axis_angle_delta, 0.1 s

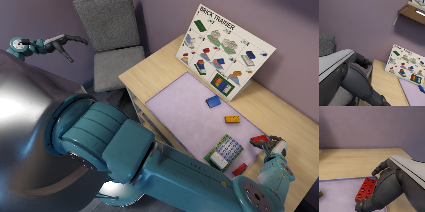R 372 -677 36, 48 36 -80, 61 -80 0, 52, tips 15 1 124, 15 93 126, 6 44 74. L 386 232 220, 5 -91 -41, -100 -2 -7, 96, tips 15 12 123, 21 -106 124, 4 -106 125. Base. Camera 22 -382 748, 41 24 -88, 41 -91 -5

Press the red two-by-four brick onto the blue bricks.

right position: 0.1 0.2 -0.9; rotation: -0.85 -0.06 -0.52 0.1; gripper: 5.2; thumb: 0.0 -0.1 0.0; middle: 0.0 0.0 0.0
left position: 0.0 0.0 0.0; rotation: 0.20 -0.95 0.23 0.1
base: 0.0 0.0 0.0
